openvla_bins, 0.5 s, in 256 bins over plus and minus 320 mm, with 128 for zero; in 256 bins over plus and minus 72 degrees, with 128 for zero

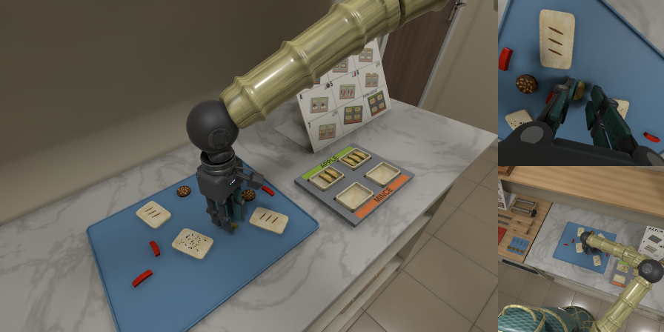R -49 110 577, 5 76 65, -57 55 -61, 29. Base. Camera 499, -6 -76 -65

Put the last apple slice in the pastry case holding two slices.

129 132 132 128 129 129 66 128 128 128
